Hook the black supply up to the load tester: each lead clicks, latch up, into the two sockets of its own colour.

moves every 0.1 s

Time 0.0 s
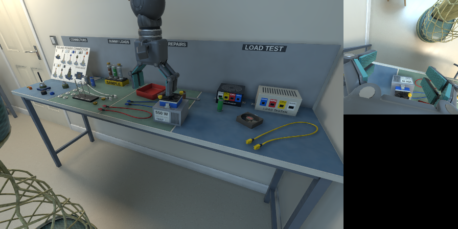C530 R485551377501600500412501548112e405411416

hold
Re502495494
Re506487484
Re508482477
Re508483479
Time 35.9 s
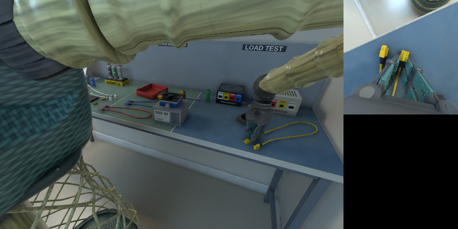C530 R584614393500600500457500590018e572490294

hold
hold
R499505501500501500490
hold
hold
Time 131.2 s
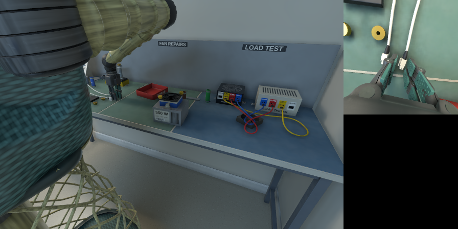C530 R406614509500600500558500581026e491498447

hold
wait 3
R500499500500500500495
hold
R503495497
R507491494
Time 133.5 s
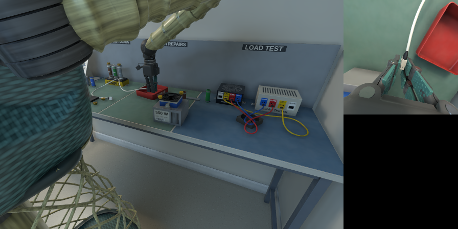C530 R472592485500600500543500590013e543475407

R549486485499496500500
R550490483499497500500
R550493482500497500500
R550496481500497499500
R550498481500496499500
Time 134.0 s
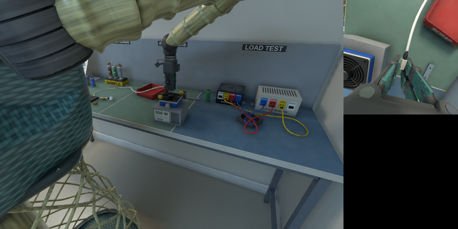C530 R500587476499600500537500593013e557472386

R549501480500495500500
R548505480500494500500
R548510479499492500500
R547513479499490499500
R545516479500488499500
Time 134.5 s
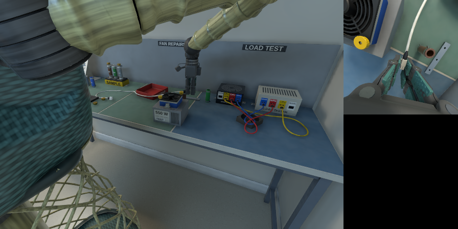C530 R527591466499600499524501597013e566476368

R544519479500487500500
R543523480500486500500
R542525482500487500500
R537525485500488499500
R529522488500490499500
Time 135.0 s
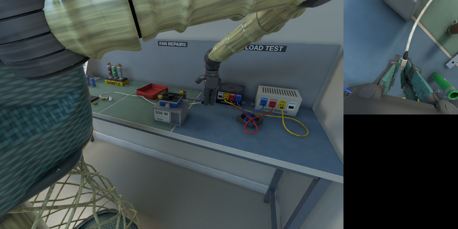C530 R551603457499600499500501600013e572484355

R519519491500493499500
R513516495501496500500
R506514497500497500500
R502512498
R501508500
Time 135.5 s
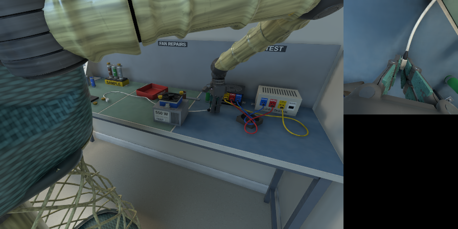C530 R557612454500600499491501600013e573489354

R500506501
R499503500
hold
hold
hold
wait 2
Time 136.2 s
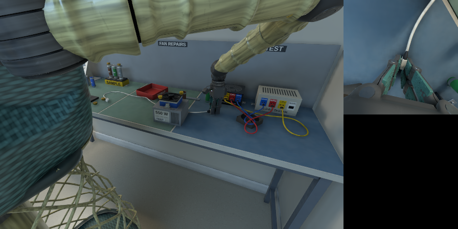C530 R557614454500600499491501600013e573490355

R499499501
hold
hold
hold
R499500500501500500528
hold
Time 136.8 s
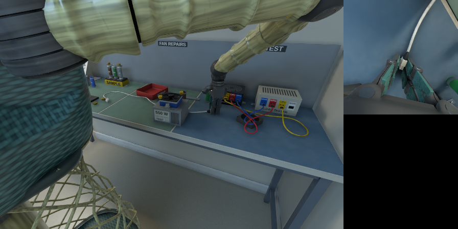C530 R557614454500600500491500600027e573490355

R500500500500500500500
hold
R500493500
R501482500
R502476500499505500500
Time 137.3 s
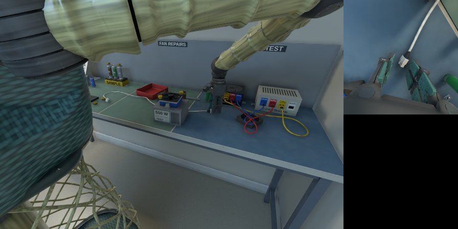C530 R558609454500600500492500600041e573488353

R500478499497514500500
R498486499496523500500e499494501
R496492498494530501500e498496507
R495497497494533502500e498497508
R494498498494534502500e498498508
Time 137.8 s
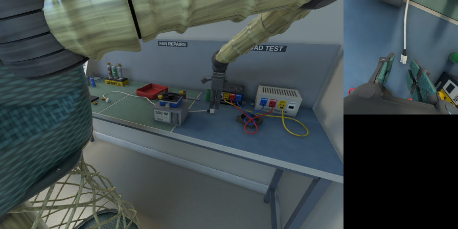C530 R556604453496600492541509591041e572484355

R494499497494534503500
R494499498495534504500
R494499498496534504500
R494499498496534505500
R494499498497533505500
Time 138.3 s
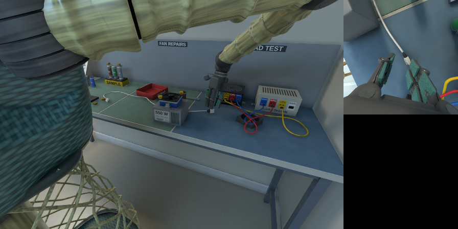C530 R553603452482598490586521547041e572485355

R494499498498534505500
R494499498499534506500
R494499498500533506500
R494499498500534506500
R494498498501534506500
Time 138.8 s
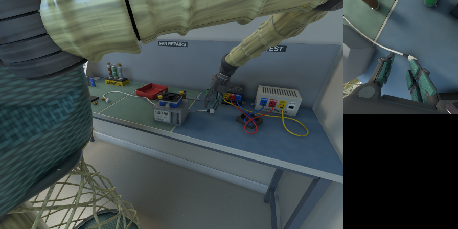C530 R550603451469595504594531487041e574485346

R494499499502533506500
R495499498502534506500
R495498499503534505500
R495498499504534505500
R494499498504533504500
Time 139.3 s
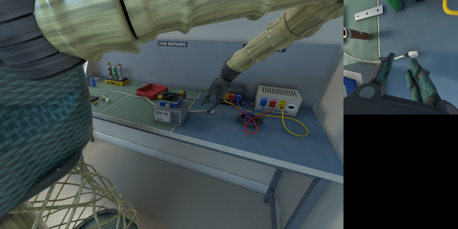C530 R548602450470591529564542436041e575483335

R495499499505533504500
R496499500504529503500
R497499499503521502500
R497499500502516501500
R497500500502514500500e485459535
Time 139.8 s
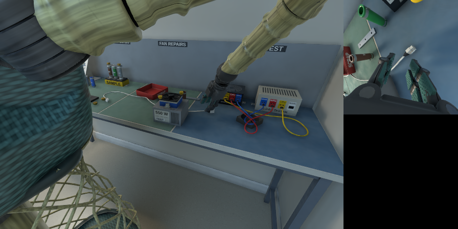C530 R546602449483587546530549418041e572469337

R495500500502512501500e477448552
R493500500501509502500e470448562
R498499500500508500500e467455561
R503499499500508499500
R503499499501508499500
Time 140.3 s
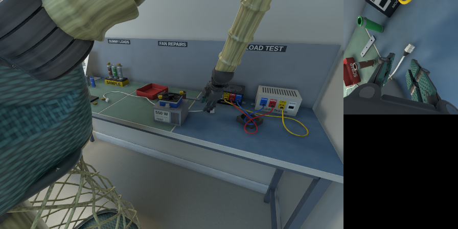C530 R545602449490586550515551416041e557446363

R500500498501508500500
R498499501501508500500
R498499502501505499500
R499500501500502499500
hold
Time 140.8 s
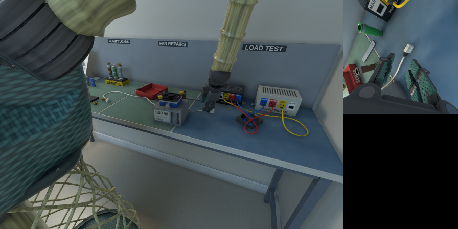C530 R545602449495585553507553415041e548440376

R500501499
hold
R499499499
R500499499500500500481
hold
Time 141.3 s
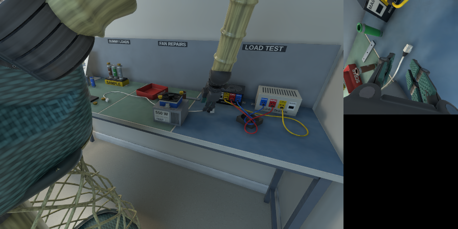C530 R545602449495585553507553415037e548440376

hold
R499500501
R499501501500502500500
R501504502499505500500
R503508504499508500500
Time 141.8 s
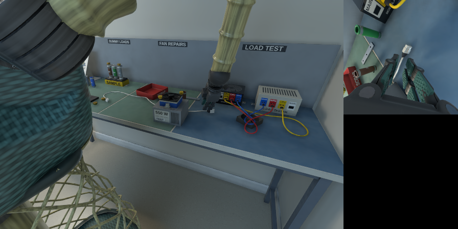C530 R546603449498585552503552415022e546440379

R504511505498511500500
R504512506498512500500
R504511505499511499500
R503509503499508499500
R501509502499506500500
